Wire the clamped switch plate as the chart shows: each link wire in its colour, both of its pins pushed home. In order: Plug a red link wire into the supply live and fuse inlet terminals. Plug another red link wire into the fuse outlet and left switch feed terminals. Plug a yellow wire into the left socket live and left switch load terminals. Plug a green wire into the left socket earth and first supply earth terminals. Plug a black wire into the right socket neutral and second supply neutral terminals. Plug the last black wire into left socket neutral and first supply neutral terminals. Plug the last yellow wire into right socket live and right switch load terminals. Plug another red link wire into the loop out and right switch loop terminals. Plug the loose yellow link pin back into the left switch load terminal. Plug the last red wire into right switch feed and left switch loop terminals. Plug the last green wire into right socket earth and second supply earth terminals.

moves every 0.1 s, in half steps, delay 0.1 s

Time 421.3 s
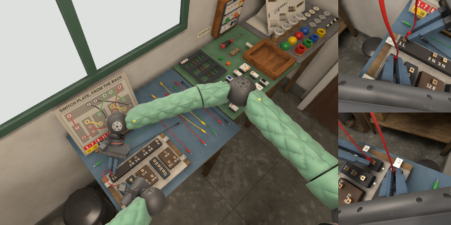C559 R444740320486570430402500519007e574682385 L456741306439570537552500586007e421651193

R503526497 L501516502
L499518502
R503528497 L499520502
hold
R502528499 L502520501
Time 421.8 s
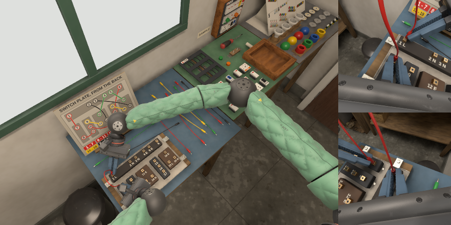C559 R444740319486569429402499519008e574684385 L456741306438569537551500586007e421653193

R502524499 L504518499
R504522501 L504514499
R502514499 L504508499
R502510499 L502502501
R502508499 L502500501
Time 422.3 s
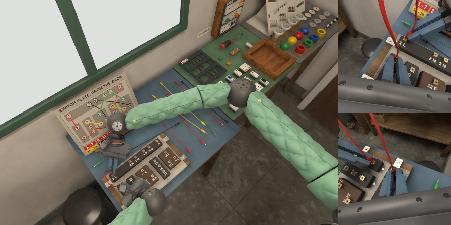C559 R444740319486569429402500519007e574683385 L456741306438569537551500586007e421653193

hold
hold
hold
R502508499513500498500
R503508497522500496500
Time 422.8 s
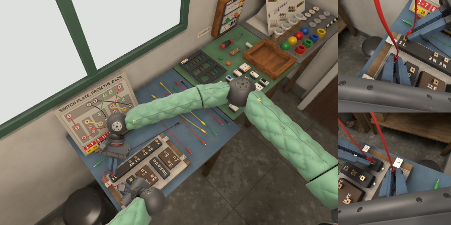C559 R444740319487570430402500519007e574681385 L456741306439570536552500586007e421652193

R503512497520500496500
R503516497
R503518497 L504500501
R503516497502500501500
hold
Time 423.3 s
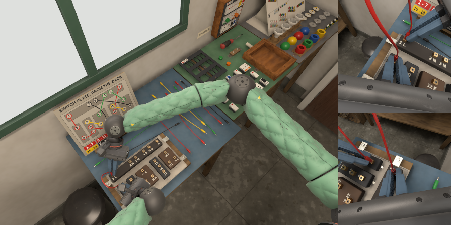C559 R444741319488577437402500519007e572677384 L456741306439570536551500586007e421652193

R503518497
hold
R502518499
R504516499
R504514501
R504508499
R502502499
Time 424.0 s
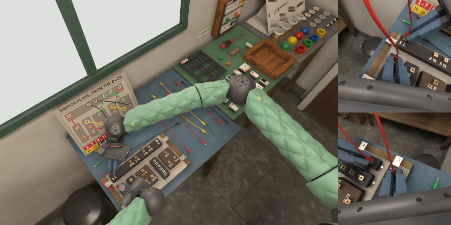C559 R444741319488577437402500519007e572677384 L456741306439570537552500586007e421652193

R502500499
hold
hold
R504496499500500500500 L502496499500500500500
hold
hold
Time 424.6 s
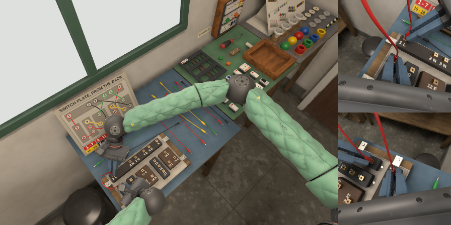C559 R444741319488577438402501519007e572676384 L456741306439571537552500586007e421652192

hold
hold
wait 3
R504496499500500500510 L502496499500500500510
hold
hold
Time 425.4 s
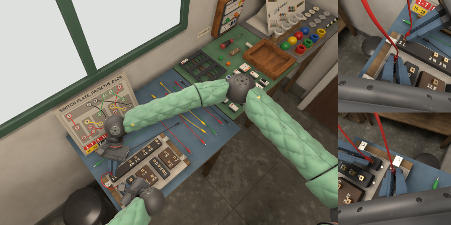C559 R444741319488577438402500519017e572676384 L456741306440571537552500586017e421652192

hold
R502496501 L504496499
R504488507 L511488497
R505474516 L521476492
R508454530 L532460483
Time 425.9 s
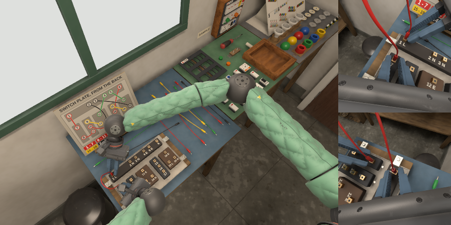C559 R444739321488577438402501519017e573675385 L457739305440571537552500586017e421651192

R512440537 L541446477e502476492
R513426546 L548432473e505468491
R514418550502500501500 L551422476499502498500e511460493
R517418555506500500500 L554418496493506489500e513452498
R522428557509498499500 L557422519487512481500
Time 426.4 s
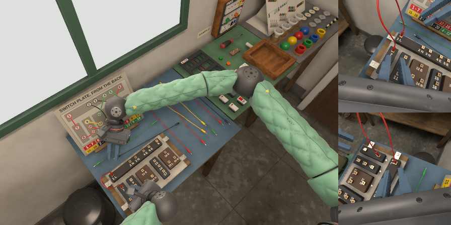C559 R447721332488579439402500519017e579666387 L469722300442573537553500585017e423641189

R529436568513498498500 L571432541486520479500
R538448574518498497500e520456504 L586448554487526481500e514462557
R546456581522498496500e524452505 L597466565486528483500e518466585
R553466585525496495500e527458506 L601482575484526483500e520476605
R559476595526494496500e531466507 L603496580481524482500e522490620
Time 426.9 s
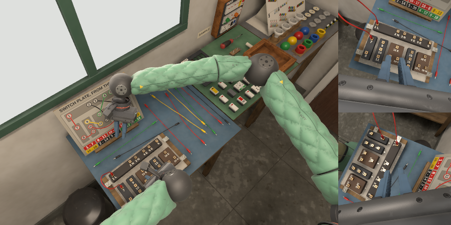C559 R457709352492588453401500517017e588653390 L490711314463586536570500572017e428630206

R563484601528492496500e535468509 L604506584479522479500e527498630
R570490607528490496500e541472510 L605518587477518478500e531510637
R574496608528488496500e542480513 L601524587475514478500e535522638
R577500611528486496500e544486513 L599528587473510479500e541536640
R578502614528484498500e548492515 L596532588471506479500e545546639
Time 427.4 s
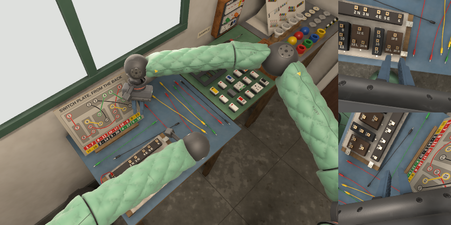C559 R474707379498597475400500508017e602644394 L516715336484597520579500561017e438631240

R580508614525480499500e550500515 L594538588472504477500e550558637
R578510614523478499500e550506515 L591540586474500477500e552564629
R578512614521476500500e550512515 L589542586475496480500e558570624
R577514609518474501500e550518515 L587544585475494480500e562574617
R574512606515472500500e552522514 L582544586477494480500
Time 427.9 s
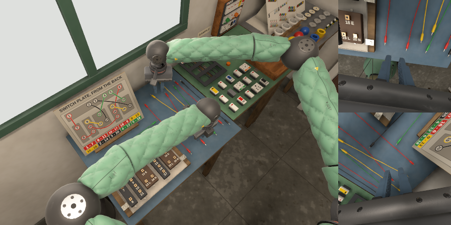C559 R494711409500600493401499488017e620643398 L539726359503600495579501561017e453644272

R575512604514472502500e548524515 L582546586479492481500
R570514599510474501500e540526512 L579544583482490484500
R566514591508476500500e536530511 L574542579484490485500
R558510583508478502500e531528509 L569540576488492486500
R553510573508480502500e525524508 L561536567489494488500
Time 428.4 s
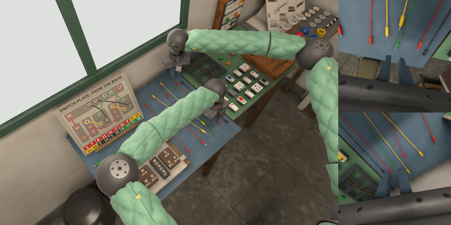C559 R512715435499600502406500466017e635647401 L559738381519596478574500567017e472661295

R541506557506484502500 L549528553492494491500
R530504538504488501500 L534520538495496494500
R517500520 L517512520
hold
L499496498
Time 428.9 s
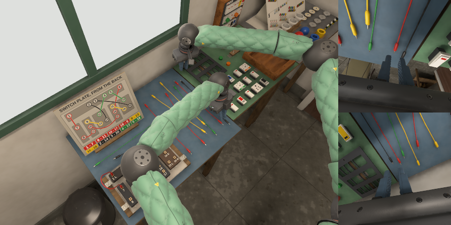C559 R519717445498600504410500457017e640649402 L567744391524594474573500569017e481669303

hold
hold
hold
R499496496 L499496498
R497496495
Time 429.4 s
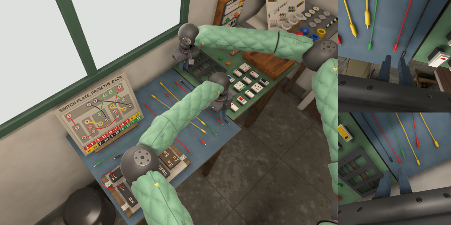C559 R519717445498600504410500457017e640649402 L567744391524594475573500569017e481669303

hold
L499496496
hold
hold
L501504496492500491500
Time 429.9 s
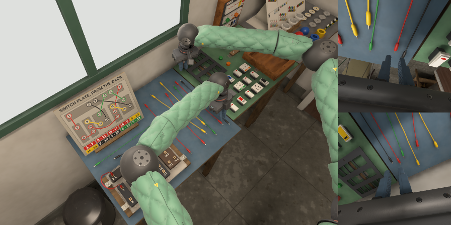C559 R518717445498600505410500457017e640649402 L567743390524594475573500569017e481668303

L501516496477500478500
L501528496468502469500
R499496498 L501532498464504466500
L501530496469502472500
L502526494477502478500
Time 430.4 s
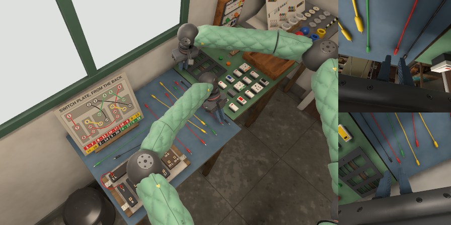C559 R518717445498600504410500457017e640649402 L567750391543577453574500568017e485687305

L502518494485502487500
L499510496
L499504498
L499500498502500501483
hold
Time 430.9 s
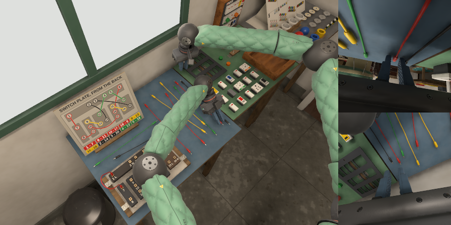C559 R518716444498600505410500457017e640649402 L567753390547571447574500567017e487692306

hold
hold
hold
L501492498
L501480498
R501500496502500501500 L499468496506500506500
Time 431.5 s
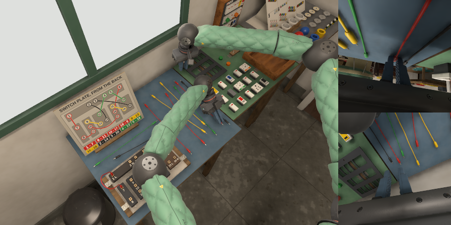C559 R518717445498600504410500457017e640649402 L567752390547571448574500567008e487691306

R502506492504498501500 L499464491515500513500
R504514489506496502500 L500466487525502522500
R504522487507494504500 L500470485533502529500
R506528487509492505500 L500476485541500536500
R509534486511492505500 L498482485547500539500
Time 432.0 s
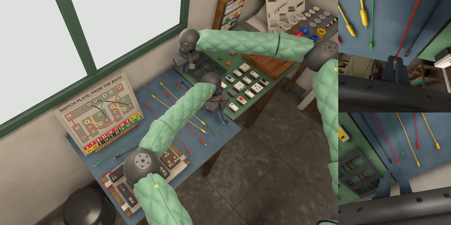C559 R519722443495599509411500454017e644651402 L567745388530589466575500567008e480674302

R509538486513492506500 L498486485549500544500
R509540484512492508500 L497488482550498547500
R509538484512490508500e511520504 L497490482551498545500
R511538485512490508500 L497492482552500547500
R509536486512490508500 L497496482552500547500
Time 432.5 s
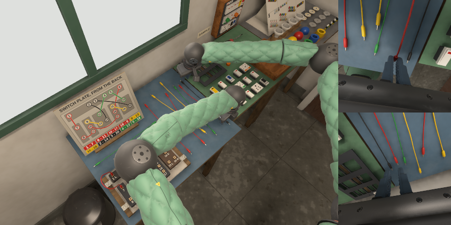C559 R522732440488597520415500447017e651654403 L566743384491599510574500567008e483645299

R509538486512492508500 L496498484551498547500
R506536487510492507500 L496500486547498544500
R506530487509492505500 L495500488542498540500
R505524489507494504500 L497506489536498532500e554498527
R504520489507496504500 L497514489530496526500e531534528
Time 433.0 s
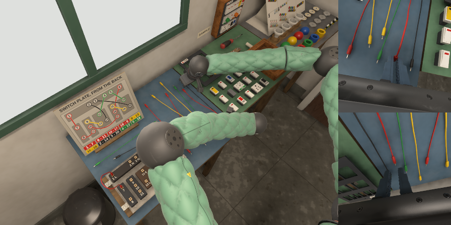C559 R524742437481594527419500441017e655658403 L566744381458578546573500568008e500629303

R502512492 L496514493518496516500e509550524
L497506495508498509500
hold
hold
hold
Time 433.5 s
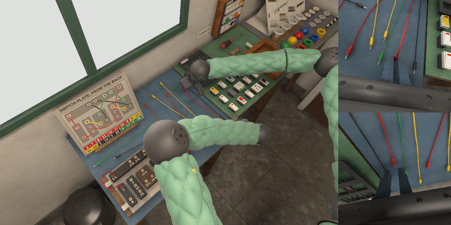C559 R524744436479594528420500441017e657659403 L565746381451571551572500569008e501634305

L501496498
R499498498505500504500
R498510501517500514500
R499520504531500522500
R497528503539500529500
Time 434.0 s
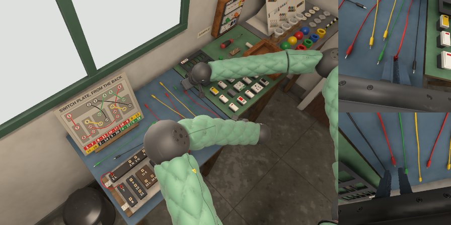C559 R524746437472588538419500441017e660661403 L565746381451571551572500569008e501634306

R496530501537500528500
R496528499529498521500
R497522497521498515500e499530502
R499514498512500508500e493520502
R499506498
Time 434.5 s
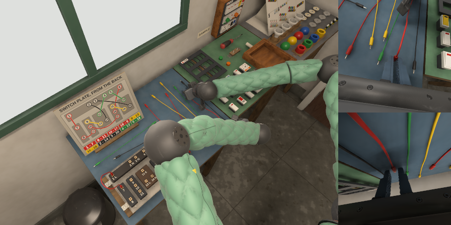C559 R523753438458571556420500440017e664669403 L565746381451571551572500569008e501634305

hold
R501500498500500500483
hold
hold
hold
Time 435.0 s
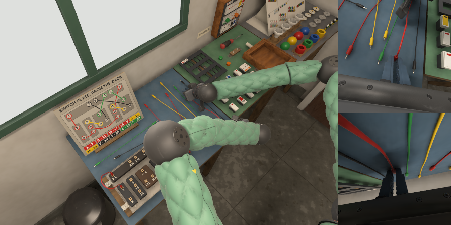C559 R523753438458571557420500440008e664669403 L565746381451571551572500569008e501634305

R502496499
R501486498
R500472494498502499500 L496494493500502500500
R494462477492508493500 L480484477500508500500
R490456457483516488500 L461472457499514498500
R482452436474524484500 L442462438497520497500e420466442
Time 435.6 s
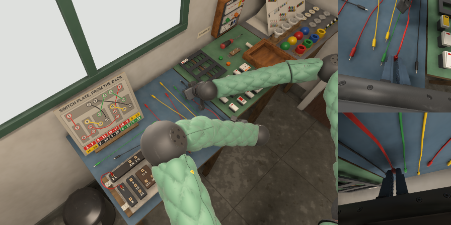C559 R522747434464576554417500445008e661665404 L562744377454571553576500565008e495630301

R480452423466528481500 L430458428495524496500e408458426
R479448410460534479500 L422454420495530496500e395452405
R479448399456538480500 L418452414495532496500e390454389
R478448389455538484500 L416452412494532498500e389458376
R476446382456538487500 L416454414494534498500e395462365
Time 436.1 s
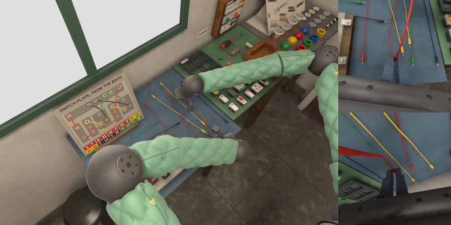C559 R517735411490594532404499472008e645656403 L542733357471575560590500544008e469617275

R475446377457538491500 L416456414496536499500e399466352
R474448373456540493500 L416456414496536499500e406470342
R474452367457542497500 L414456411498536499500e413474327
R472454366458544502500e459506498 L414458411500536500500e427478321
R471458363459546504500e469512499 L412462410502538501500e440482314
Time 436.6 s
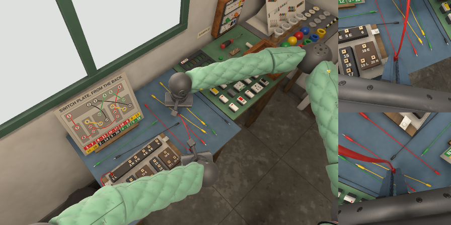C559 R510723379499600497400500507008e634653402 L520722335492576564599500513008e446608232

R471460362458548508500e475516501 L412462410502538501500e457480311
R469470361461550511500e480522502 L412468410502534501500e482474321
R469476363464550514500e483524501 L414470413502532499500e494480327
R471484382471544512500e485522502 L427476425502524499500e498498357
R475492403476538511500e485520502 L438484437502518501500e494518383
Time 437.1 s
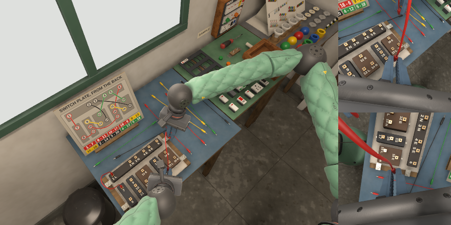C559 R502716346484594470412500547008e631655403 L498715313512574566599500483008e440604184

R474498413479536513500e485518502 L444490445502516501500e481548390
R471502410481540515500e481514500 L442494445502514501500e471582382
R465506402482544518500e471508498 L435500440504514499500e472604374
R460510400484544518500e459504496 L432510443504512499500e475620384
R454518404485546521500e444502491 L430520456504512501500e476636403
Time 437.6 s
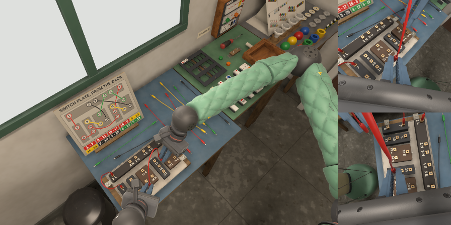C559 R494718322460585465434500575008e625656402 L481714298520572567596500472008e435626150

R449526415486546519500e432506490 L433532467502510501500e479638426
R443534428488542519500 L441550480502508501500e483612459
R437542441490540518500 L452562492502506501500
R442550457493536517500 L466566500500506500500e484550510
R454558473495532515500 L477562506e483552516
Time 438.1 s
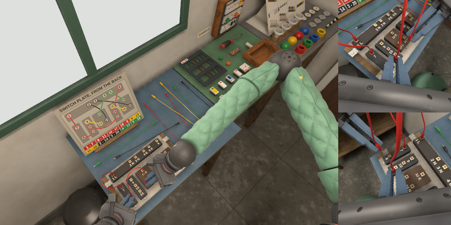C559 R478728304437574477465500594008e606663399 L466728293525571566594500465008e431651139

R472544487496522511500 L488544505e486542517
hold
L502500499501500502500
hold
hold
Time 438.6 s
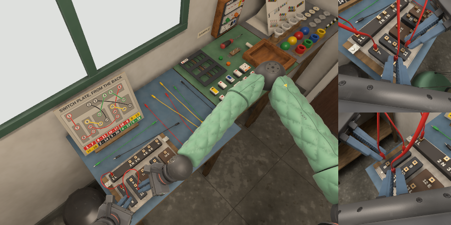C559 R474733302431570482474500597008e602673398 L465734294525571566593500464008e430657139

hold
hold
R502500501 L504496501
R505500504 L508496502
L508496502
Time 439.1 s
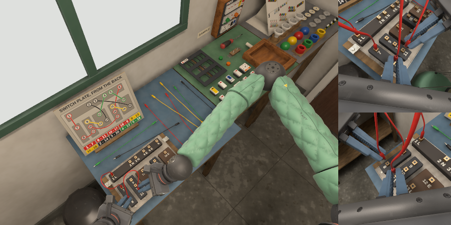C559 R474734303432571482474500597008e602673398 L465734294525571566593500464008e430657139

hold
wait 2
R502498501 L502498501
R502504499 L502504501
R502512499 L504512499e493516508
R502514499 L504514499e493524508
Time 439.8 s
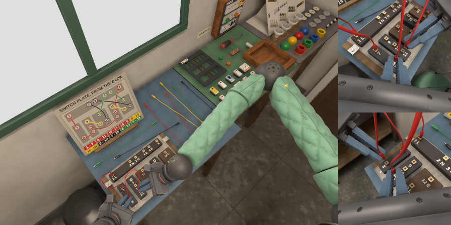C559 R474735303432571482474500597008e602674398 L465735294525571566593500464008e429658140

R502512499 L502512499e495522511
R502510499 L502510499e495518511
R502510499 L504510499e495520511
R502508501 L504508499e495518509
R504508501 L504508499e495516509
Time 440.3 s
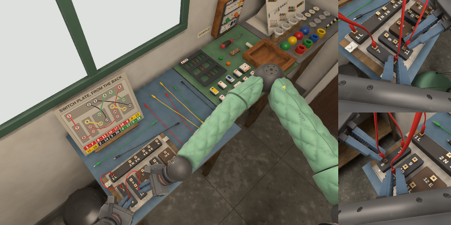C559 R474739303432571482474500597008e602677398 L465739294525571566593500464008e429663139

L502504501
hold
R502502501501500498500
hold
hold
